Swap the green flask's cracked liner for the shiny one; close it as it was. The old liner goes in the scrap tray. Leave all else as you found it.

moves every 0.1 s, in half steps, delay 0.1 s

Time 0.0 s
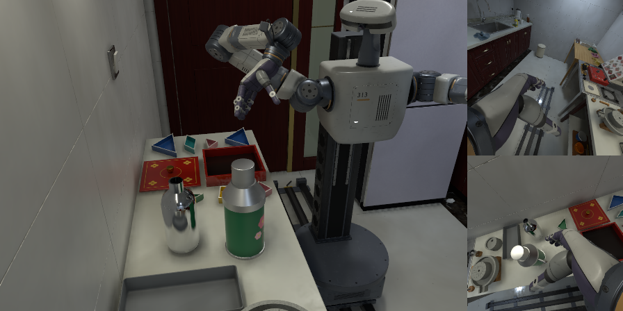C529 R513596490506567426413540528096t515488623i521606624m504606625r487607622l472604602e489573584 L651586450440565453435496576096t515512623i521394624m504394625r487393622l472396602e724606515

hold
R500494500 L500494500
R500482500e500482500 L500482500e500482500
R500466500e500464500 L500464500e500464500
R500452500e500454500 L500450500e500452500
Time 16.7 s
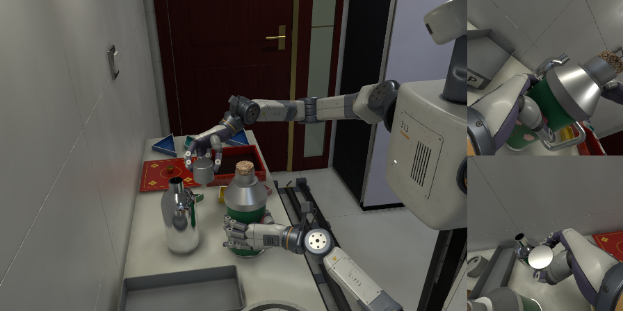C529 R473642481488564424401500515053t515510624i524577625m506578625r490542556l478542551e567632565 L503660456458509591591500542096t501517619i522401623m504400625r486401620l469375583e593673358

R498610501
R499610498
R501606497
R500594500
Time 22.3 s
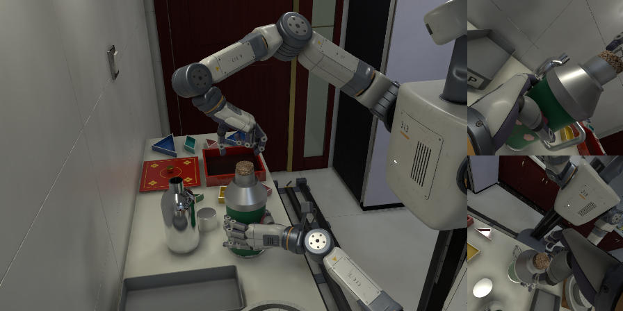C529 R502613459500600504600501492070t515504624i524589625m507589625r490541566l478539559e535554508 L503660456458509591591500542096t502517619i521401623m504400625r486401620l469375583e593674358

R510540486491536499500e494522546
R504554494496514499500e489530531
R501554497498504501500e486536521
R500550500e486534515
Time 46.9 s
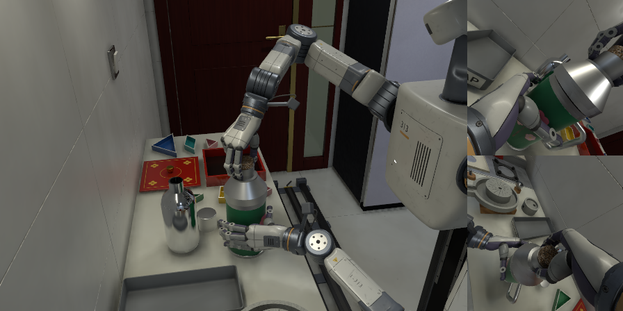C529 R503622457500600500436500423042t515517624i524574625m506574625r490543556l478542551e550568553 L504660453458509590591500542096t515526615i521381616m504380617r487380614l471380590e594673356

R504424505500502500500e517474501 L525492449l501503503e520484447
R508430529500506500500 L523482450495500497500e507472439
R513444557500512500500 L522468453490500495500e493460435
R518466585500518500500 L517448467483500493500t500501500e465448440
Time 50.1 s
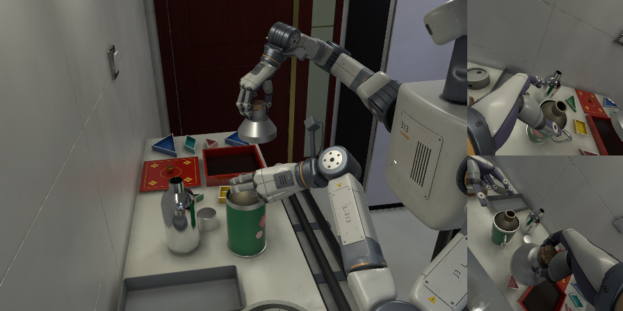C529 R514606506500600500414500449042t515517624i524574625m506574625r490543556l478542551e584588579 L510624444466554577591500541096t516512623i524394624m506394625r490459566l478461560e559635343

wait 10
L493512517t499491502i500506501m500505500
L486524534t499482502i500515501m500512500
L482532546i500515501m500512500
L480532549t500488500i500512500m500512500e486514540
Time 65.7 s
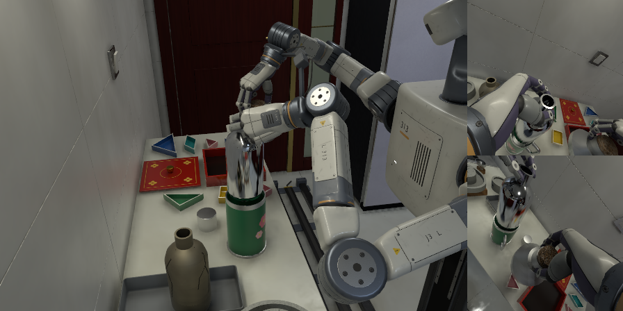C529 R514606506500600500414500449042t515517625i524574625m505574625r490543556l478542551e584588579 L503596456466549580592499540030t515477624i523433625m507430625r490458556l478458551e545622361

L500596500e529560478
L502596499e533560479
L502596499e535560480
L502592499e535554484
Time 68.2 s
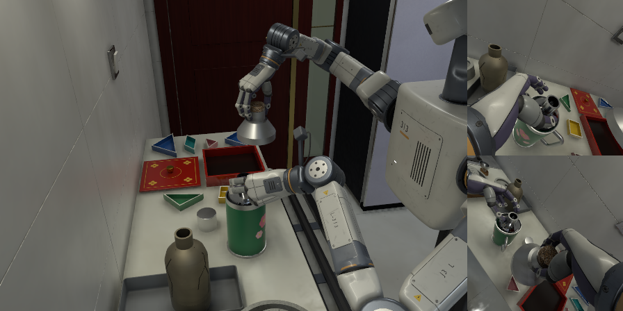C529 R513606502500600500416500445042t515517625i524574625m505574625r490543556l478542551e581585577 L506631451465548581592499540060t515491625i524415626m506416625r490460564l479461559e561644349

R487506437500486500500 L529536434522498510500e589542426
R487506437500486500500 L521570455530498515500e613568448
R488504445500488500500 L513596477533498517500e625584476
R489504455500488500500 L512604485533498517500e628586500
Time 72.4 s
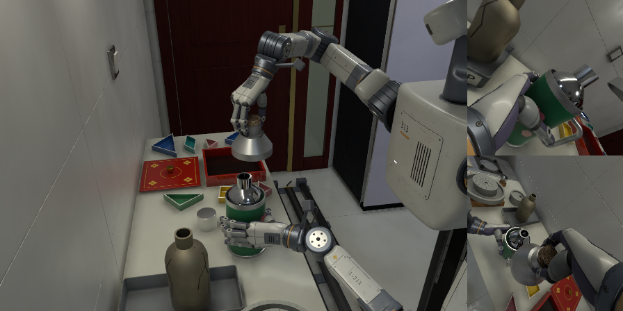C529 R509608484500600500425500434042t515517624i524574625m506574625r490543556l478542551e570575570 L504660458459509591591500541096t499515619i522389619m503388619r486390617l470376585e593674359

Lt496477502i499520505m501518504r501522503
Lt495479502i499522504m501520503r501522503
Li499522503m501522501r501522502
Li498523502m500522499r501522501
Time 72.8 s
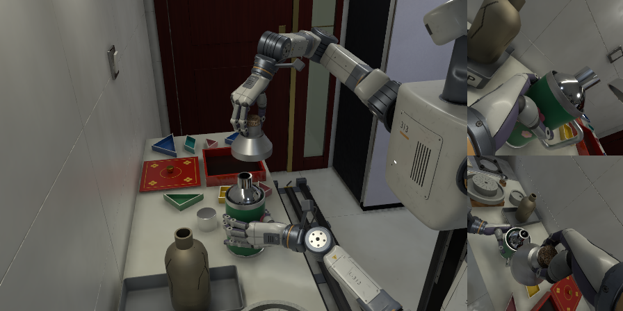C529 R509608484500600500425500434042t515517624i524574625m506574625r490543556l478542551e570575570 L503660457458509590591500542096t499515618i523399623m504398623r487399620l470376585e593674360

Li497522501m499522499r500522501
L505506503501500497500i497522501m499522499r500522500
hold
R501498497
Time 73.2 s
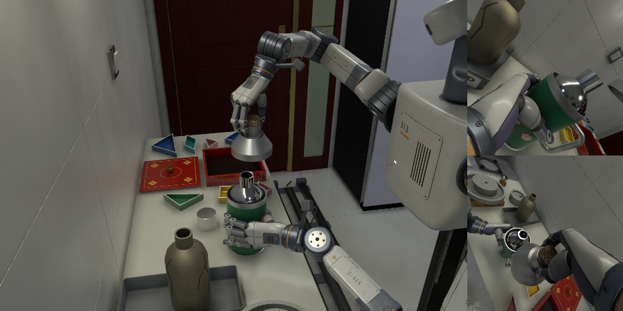C529 R509608484500600500425500434042t515517624i524574625m506574625r490543556l478542551e570575570 L503660457458508590591500542096t499518618i522402623m504402624r487402620l470376585e593674360

R497498478498494501500
R494498456496488501500
R490500438496484501500e465472470
R487500429497482503500e460468463
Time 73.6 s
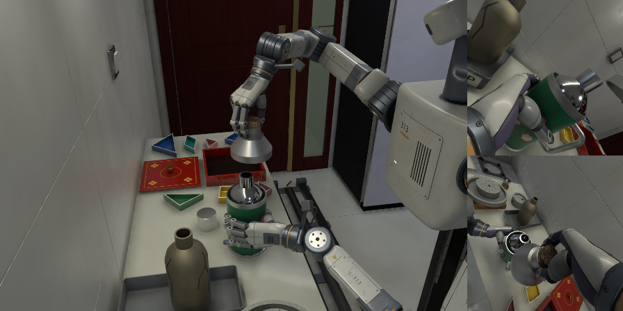C529 R508608478500600499429499430042t515517624i524574625m506574625r490543556l478542551e565571566 L503660457458508590591500542096t499518618i522402623m504402624r486402620l470376585e593674360

R489504428495480504500e457476459
R491512434494482502500e458486463
R492528450496486501500
R495542466496490501500
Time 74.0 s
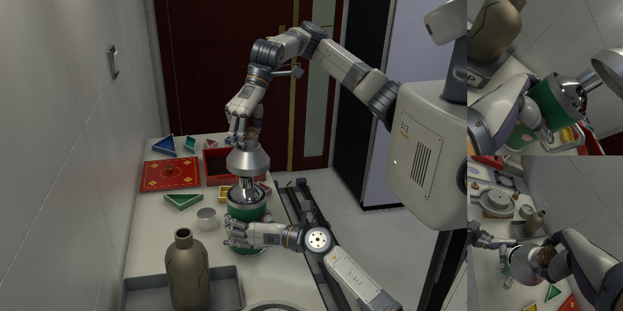C529 R505610463499600496439496421042t515517624i524574625m506574625r490543556l478542551e556568558 L503660457458508590591500542096t499518618i521402623m503402624r486402620l470376585e593674360

R499548484
R501546496
R500544500
R501538502
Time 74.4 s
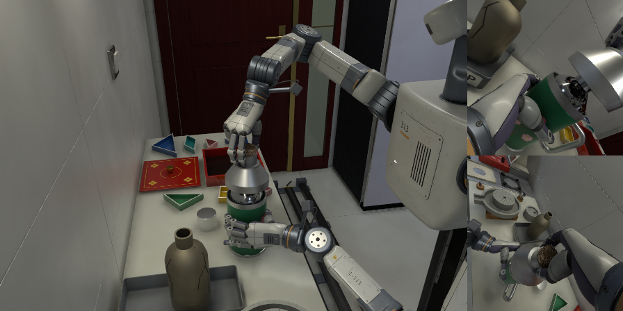C529 R505620460498600495442495419042t515517624i524574625m506574625r490543556l478542551e553571558 L503660457458508590591500542096t499518618i521402623m503401624r486402620l470376585e593674360

R501522502
Rt501528493i497486497m500487496
hold
hold
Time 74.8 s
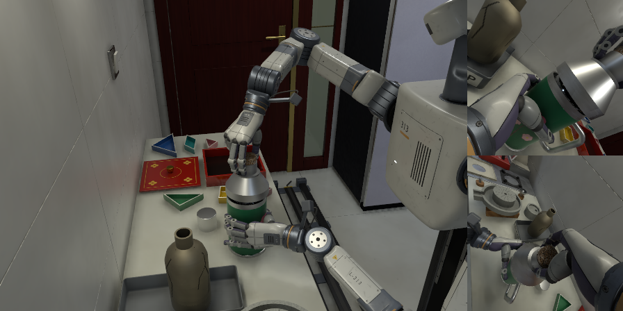C529 R505624460498600494441494419042t515517624i523574625m506574625r490543556l478542551e553572558 L503660457458508590591500542096t499517618i521401623m503401624r486402620l470376585e593674360

Rt501529492
hold
hold
R501500502
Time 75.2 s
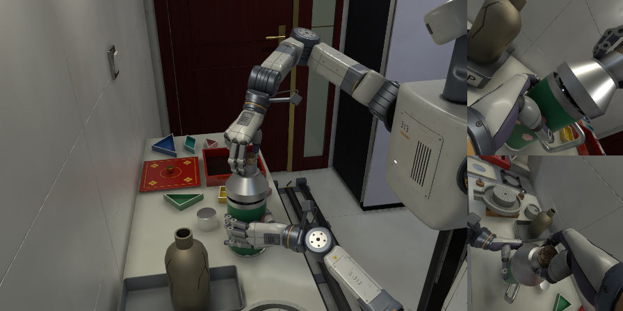C529 R505624460498600494441494419042t515517624i523574625m506574625r490543556l478542551e553572558 L503660457458509590591500542096t499517618i521401623m503401624r486402620l470376585e593674360

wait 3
R495504497501500496500e496492493
R492508496502500493500
R494508496
R497506499
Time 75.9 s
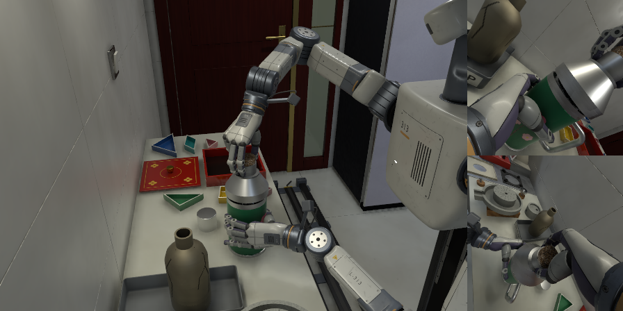C529 R504625459501600495441497419042t515517624i523574625m506574625r490543556l478542551e552571556 L503660457458509590591500542096t499517618i521401623m503401624r486402620l470376585e593674360

R500506500
R501506502
R500508500
R500508500
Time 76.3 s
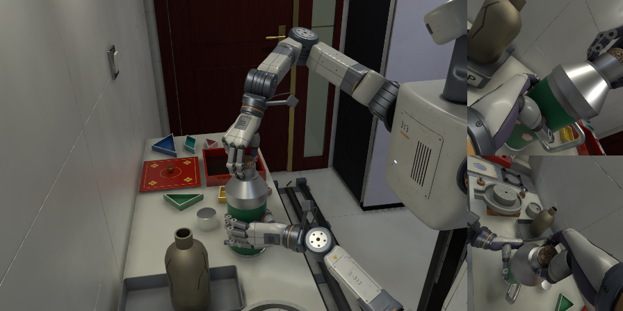C529 R504626459501600495441497419042t515517624i523574625m506574625r490543556l478542551e552572556 L503660457458509590591500542096t499517618i521401623m503401624r486402620l470376585e593674360

hold
hold
hold
R500504500504500501500
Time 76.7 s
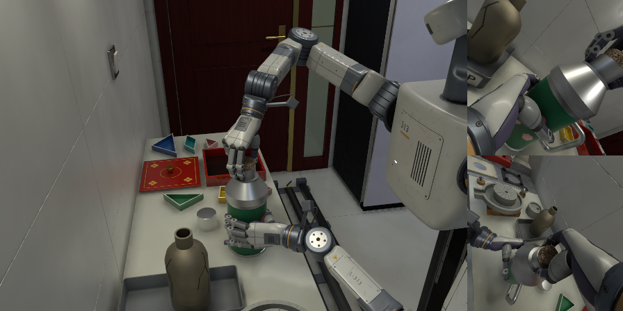C529 R504627459501600495441497419042t515518624i523574625m506574625r490543556l478542551e551572556 L503660457458509590591500542096t500517618i521401623m503401624r486402620l470376585e593674360

R499504496508504499500
R499504496506532498500
R498504501502562499500i499485497m500485496
R501504502501580502500e484488476
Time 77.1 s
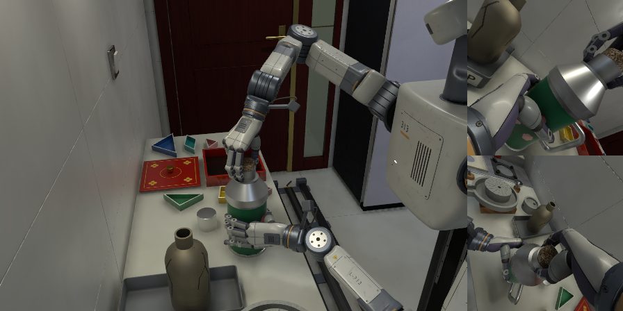C529 R504627458501600499425500434042t514518624i523574625m506575625r490543556l478542551e550567553 L503660457458509590591500542096t500517618i521401623m503401624r486402620l470376585e593674360

R499504503500592500500e468496462
R498504501500600500500
R498504501500604500500
R500504500502608499500t503527493i498487497m500486496
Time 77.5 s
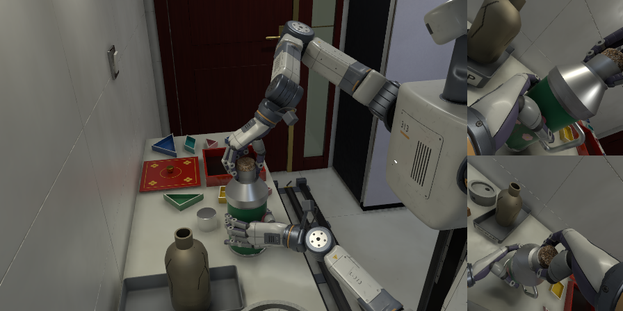C529 R504627459500600498400500498042t513517624i524573625m506574625r490543556l478542551e543563542 L503660457458509590591500542096t500517618i521401623m503401624r486402620l470376585e593674360

R498504501502610499500e462460392
R498504501502608499500e472460391
R500504500500608500500
R500504500500608500500t504529493e478490408
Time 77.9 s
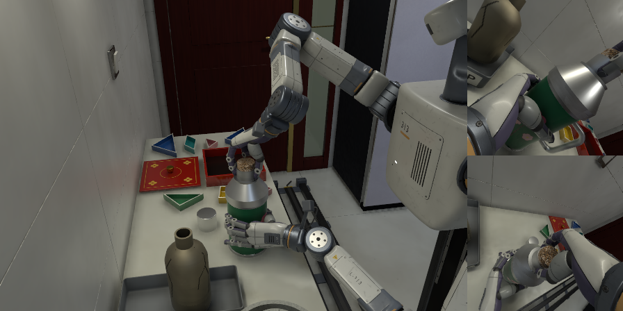C529 R504628459498600498428500570042t513517624i524573625m507574625r490543556l478542551e537556520 L503660457458508590591500542096t500517618i521401623m503401624r486402620l470376585e593674360

R500504500501608497500e488484411
R500504500501608497500e493486422
R500504500500608500500
R500504500500608500500t506529493i498487497
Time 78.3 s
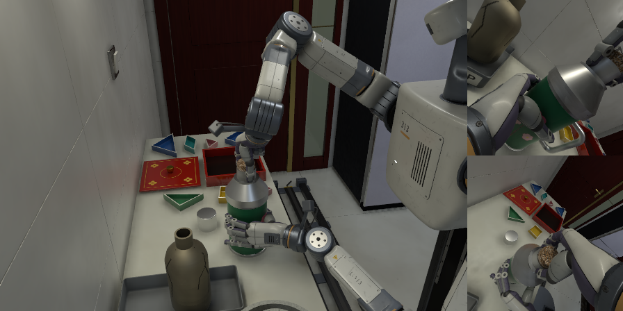C529 R504628459498600500499500600042t513517624i524573625m507574625r490543556l478542551e535554505 L503660457458508591591500542096t500517618i521401623m503401624r486402620l470376585e593674360

R499504498499608498500e485524473
R499504498499608498500
R497504499500606500500
R498504501500608500500
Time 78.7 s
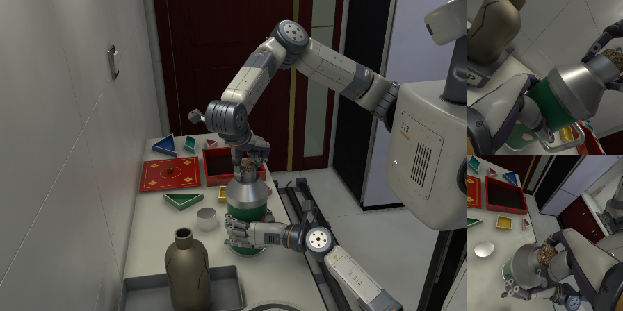C529 R504628459499600502570500571042t515517624i524574625m507574625r490543556l478542551e532559502 L503660457458509591591500542096t500517618i521401623m503401624r486402620l470376585e593674360

R498504501498608501500
R498504501498610501500
R498504501498608501500
R496504501497596499500
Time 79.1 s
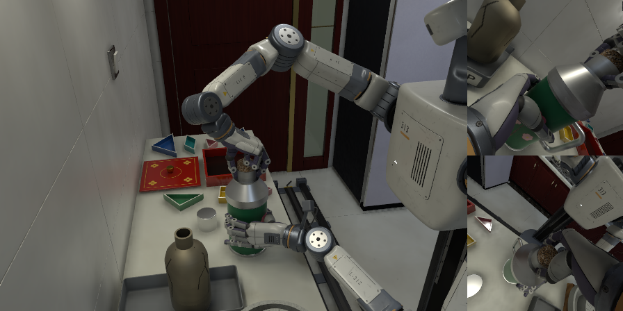C529 R505628459500600502600500501042t515517624i524574625m507574625r490543556l478542551e532561511 L503660457458509591591500542096t500517618i521401623m503401624r486402620l470376585e593674360

R496502501497556499500
hold
R497502499500504500500
Rt503530492i498485497m499485495
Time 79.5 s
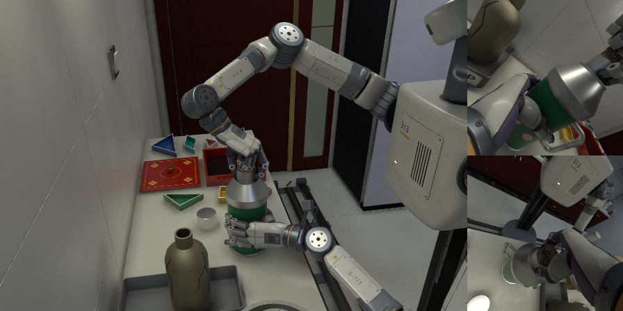C529 R504628459501600502597500476042t516517624i524574625m507574625r490543556l478542551e533561516 L503660458458508591591500542096t500517618i521401623m503401624r486402620l470376585e593674360

hold
Rt502520496i499490498m499490497
Rt500505500i500498500m500498500
Rt500498500i500501500m501501500
Rt500496500i500503500m501503500
Rt500493500i500506500m501506500r500500501l500500501
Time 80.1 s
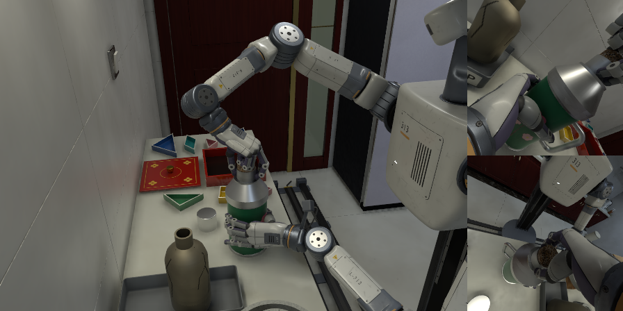C529 R504628459501600502597500476047t516515624i524576625m507577625r490543556l478542551e533561516 L503660458458509591591500542096t500517618i521401623m503401624r486402620l470376585e593674360

Rt500493500i500508500m500508500r500500503l501498503
R500502500t500496500m500508500r500499504l501497504
Rt499499500i500502500m499507500r500498507l500499503
R500500500500486500500t499501500m499500500r500499504l500499502
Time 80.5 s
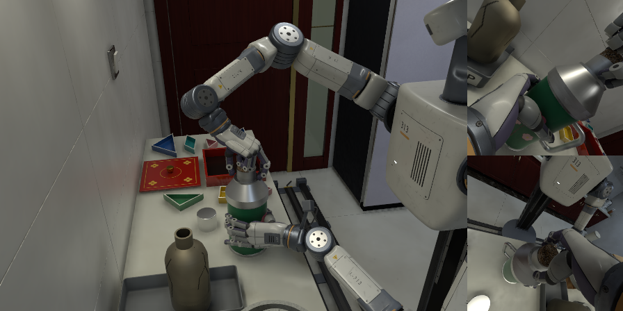C529 R504628459501600502597500476060t516509624i524584626m507585625r490541560l479540555e533562516 L503660458458509591591500542096t500517618i521401623m503401624r486402620l470376585e593674360

R500500500500448500500r500501503l500500502
R500500500500412500500t500501500m500497500r500500502
R499500498500396500500r500500502l500500502
R500500500500392500500
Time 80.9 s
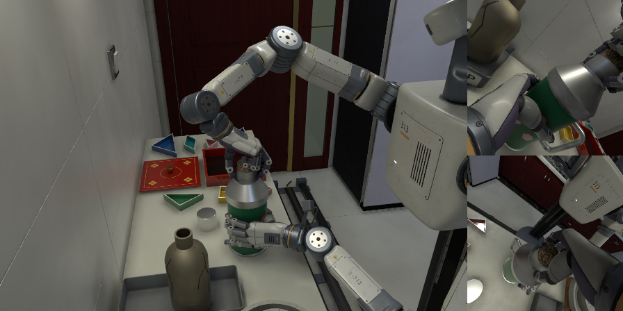C529 R504628459500600501596500530058t515510624i524583626m506583625r490541564l478539557e530563508 L503660458458508591591500542096t500517618i521401623m503401624r486402620l470376585e593674360

R501500502500392500500r500499501l500500502
R500500500500394500500r500499501e507480477
R500500500500394500500e521456480
R500500500500392500500r500500502l501500501
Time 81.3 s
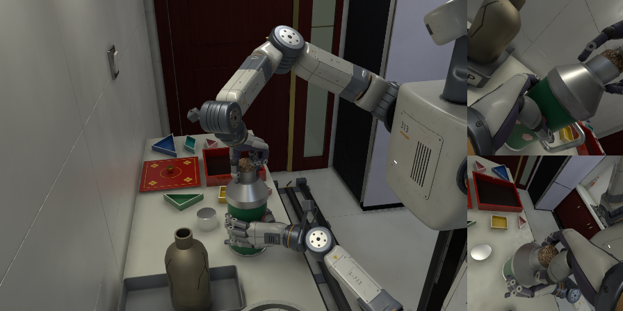C529 R504628459499600500546500589058t515510624i524583626m506583625r490540565l478539559e532558502 L503660458458508591591500542096t500517618i521401623m503401624r486402620l470376585e593674360

R501500502500394500500r500500502e520468515
R501500502500394500500
R500500500500396500500
R498500501500394500500
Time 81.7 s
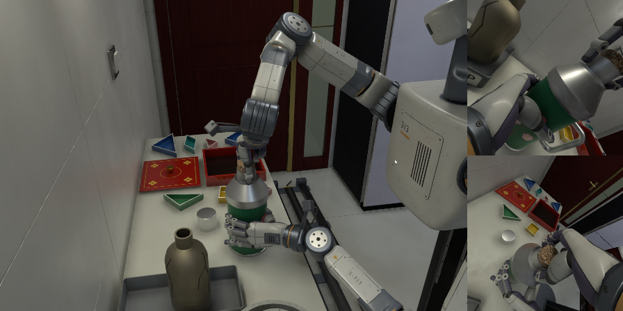C529 R504628459499600500470500595058t515510624i524583626m506583625r490540566l479539559e536553509 L503660458458508591591500542096t500517618i521401623m503401624r486402620l470376585e593674360

R498500501500394500500
R501500502500394500500
R500500500500396500500
R498500501502394499500
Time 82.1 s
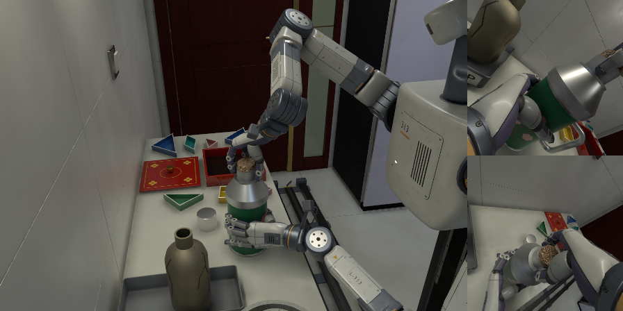C529 R504628459500600499411500546058t515510624i524583626m506583625r490540567l479539559e540555526 L503660458458509591591500542096t500517618i521401623m503401624r486402620l470376585e593674360

R498500501502394499500r500500499
R501500502500396500500
R501500502497398499500e538548591
R499502503499402498500
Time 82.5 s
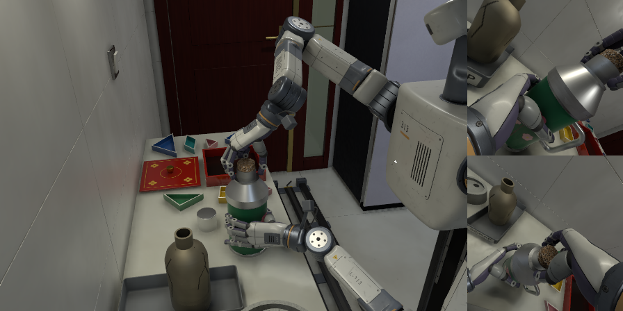C529 R505628459500600500404500471058t515510624i524583626m506583625r490540566l479539559e547564546 L503660458458509591591500542096t500517618i521401623m503401624r486402620l470376585e593674360

R496502501500410500500
R496500501498416501500
R498500501498434501500
R498500501498466501500
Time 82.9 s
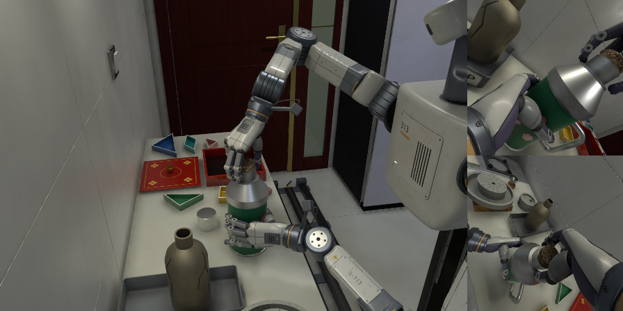C529 R504628459499600500438500422058t515510624i524583626m506583625r490540566l479539559e550572555 L503660458458509591591500542096t500517618i521401623m503401624r486402620l470376585e593674360

hold
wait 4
R498502501
hold
R500502500
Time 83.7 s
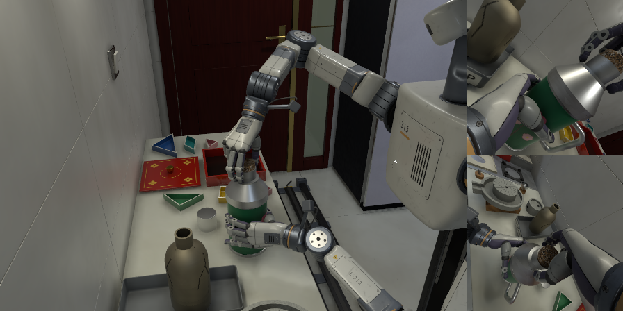C529 R504628459500600500441500419058t515510624i524583626m506583625r490540566l479539559e550573555 L503660458458509591591500542096t500517618i521401623m503401624r486402620l470376585e593674360

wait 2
Rt500511500i500490500m500489500
Rt500507500i500497500m500497500
Rt500502500i500497500m500497500
Ri500494500m500500499
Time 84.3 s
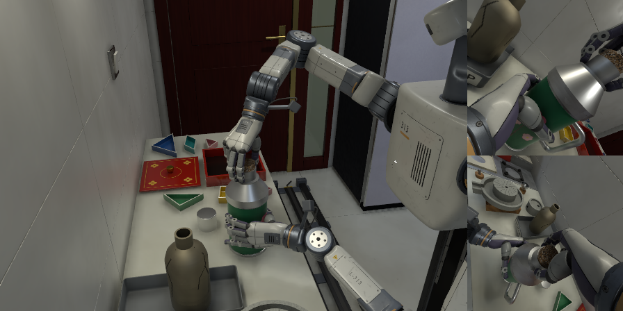C529 R504628459499600500441499419049t515515625i524578626m506580626r490540566l479539559e550573555 L503660458458509591591500542096t500517618i521401623m503401624r486402620l470376585e593674360

Rt501513498i499491499m500492498r500500499l500500499
Rt502524495i499488498m500487497r500500497l500500497
R500500500501514497500t502524495i499489497e501486496
R501502502501546497500t502526494i499486497m500489498r500500497
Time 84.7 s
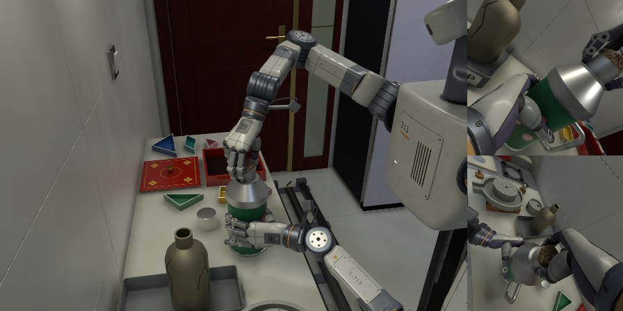C529 R504628459500600500438500422043t515518624i524575625m506575624r490540564l479539557e550572555 L503660458458509591591500542096t500517618i521401623m503401624r486402620l470376585e593674360

R500502500500572500500t502526494i498485497m499488497r500500497l501501498
R500502500500586500500t503527494i498484497l501501498
R500502500502592499500t503528493m499487497r500500497l500501498
R500502500502598499500t503529492i498484496m500486496l500500498
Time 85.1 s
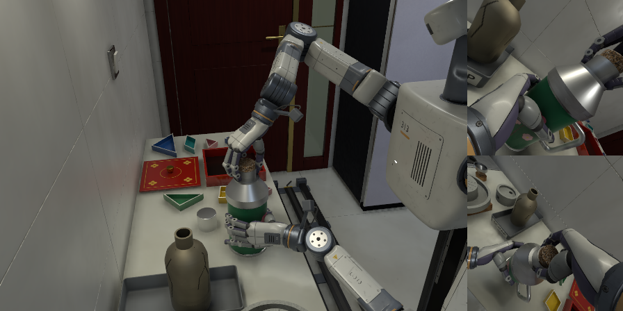C529 R505628459500600500405500469042t515518624i524575625m506575625r490540561l479540555e547565547 L503660458458508591591500542096t500517618i521401623m503401624r486402620l470376585e593674360

R500502500500604500500t503530492i498483496r500501498l500500498
R500502500500608500500t504531491m500485496r500501498l500501498
R500502500500608500500t504532491i498482496e467466395
R500502500499608498500t504533490m499484495r500501498l500501499
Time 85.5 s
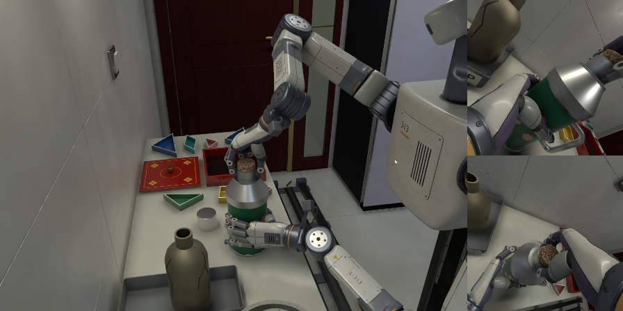C529 R505628459500600500410500544042t515518624i525574625m507575625r490541558l478541552e539557527 L503660458458508591591500542096t500517618i521401623m503401624r486402620l470376585e593674360

R500502500501608497500t504534489i497481495
R500502500502606499500t504530491i497483496m499486496l500500499e479496416
R500502500500606500500t504531491r499501499e486494425
R500502500500606500500m500485496
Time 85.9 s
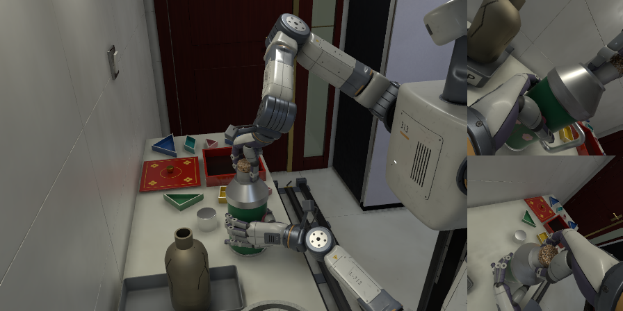C529 R505628459500600500468500595042t515518624i524575625m506575625r490542557l478541551e535555509 L504660458459508591591500542096t500517618i521401623m503401624r486402620l470376585e593674360

R500502500500608500500t503527494i498485497m500487497r499501499
R500502500499606498500t503528492i498484496m500487496r500501499e486520471
R500502500499606498500t503529492i498483496m499486496
R499502498500606500500i498484496m499487496
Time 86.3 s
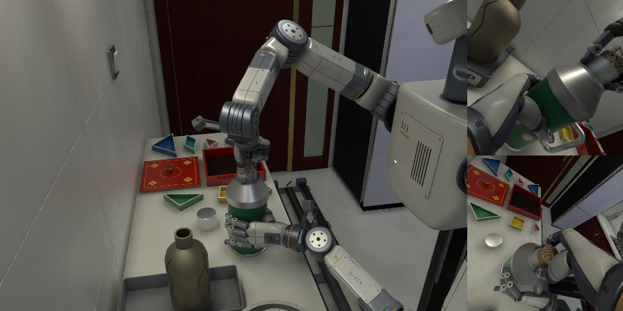C529 R505629459500600500545500589042t515518624i524574625m506575625r490543556l478541551e532559502 L504660458459508591591500542096t500517618i521401623m503401624r486402620l470376585e593674360

R500502500500606500500
R500502500498606501500t502529492e497510524
R500502500500606500500t501521496i498488498m500491498
R497502499500606500500t501523495i498487498m500490498
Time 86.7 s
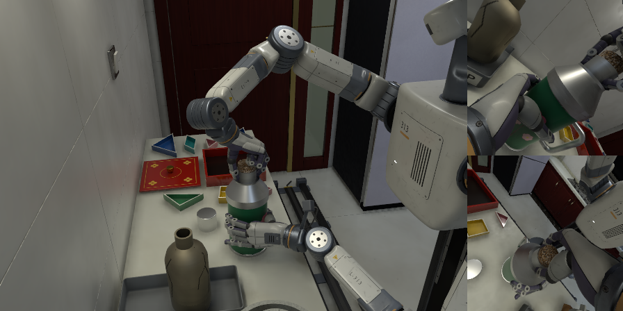C529 R505629459500600500595500531042t515518624i524574625m506575625r490543556l478541551e531562507 L504660458459509591591500542096t500517618i521401623m503401624r486402620l470376585e593674360

R497502499500606500500t501522496i498488498m500491498
R498502501500580500500t502523495i498487497m500489497e509510565
R500500500498538501500t502527493i498485496m500487496
Rt502524494i499487497m500489497
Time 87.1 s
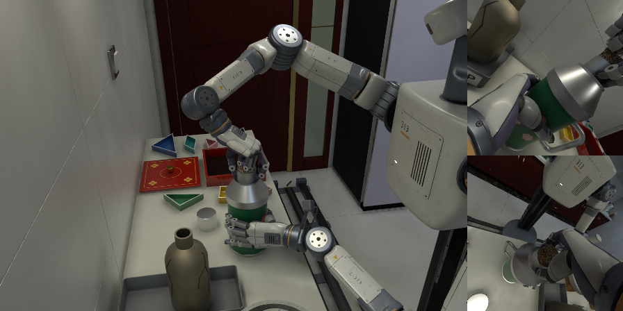C529 R504629459500600500597500476042t515518624i524574625m506575625r490543556l478541551e532563518 L503660458458509591591500542096t500517618i521401623m503401624r486402620l470376585e593674360

Rt502527493i499486497m500488496
Rt503529492i498484497m500487496
Rt501514498i499493499m500494499
Rt499500500i499500500m499500500
Rt500497500i500502500m500502500
Rt500496500i500504500m500504500
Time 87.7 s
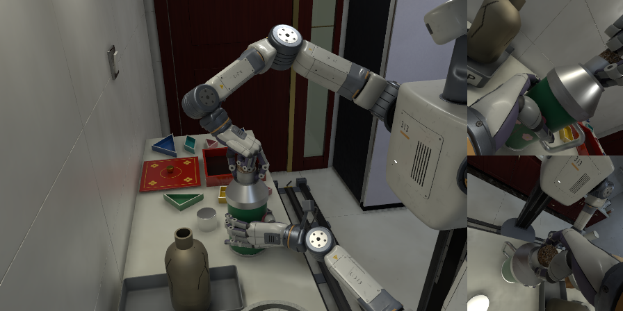C529 R504629459500600500597500476045t515516625i524575626m506576625r490543556l478541551e532563518 L503660458458509591591500542096t500517618i521401623m503401624r486402620l470376585e593674360

Rt500493500i500508500m500508500r500498502l500499501
Rr500499504l500499503
Rt500497500i499504500m500504500r500497505
Rr500499506l501499505
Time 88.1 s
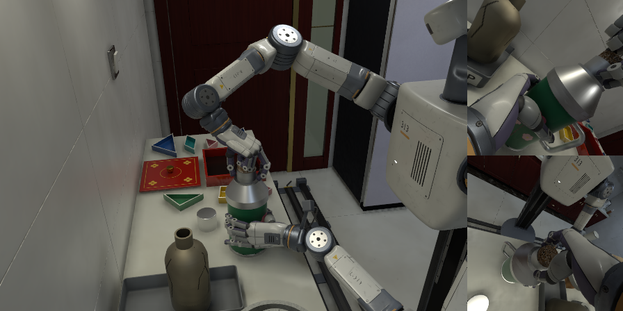C529 R504629459500600500597500476059t515510625i524583626m506583625r490541558l478540553e532563518 L503660458458509591591500542096t500517618i521401623m503401624r486402620l470376585e593674360

R498502501500472500500t500501500r500500504
R498502501500430500500t500501500r500500504l500500503
R499502498502402499500l500500502
R499500498502394499500r500500502l500500502
